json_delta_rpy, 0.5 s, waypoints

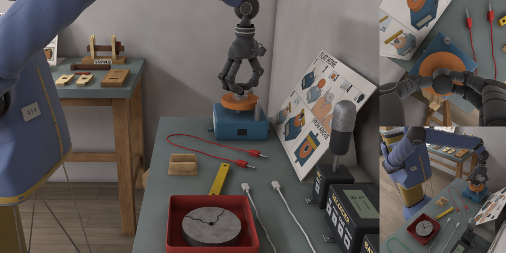R 756 211 145, -1 0 -100, -72 -69 0, 30, tips 0 -29 159, 15 21 160, -15 26 161. Base. Camera 774 -1030 538, -14 91 -39, 99 15 0

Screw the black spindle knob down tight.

{"arm": {"position": {"x": -0.6, "y": 2.6, "z": 1.0}, "rotation": {"roll": -0.2, "pitch": -0.1, "yaw": -54.4}, "grip": 0.10, "thumb": {"thumb_x": 0.0, "thumb_y": 15.8, "thumb_z": -7.3}, "index": {"index_x": 0.0, "index_y": -12.1, "index_z": -5.4}, "middle": {"middle_x": 0.0, "middle_y": -18.3, "middle_z": -7.5}}, "base": {"forward": -0.1, "left": 0.0, "turn_left": 0.0}}
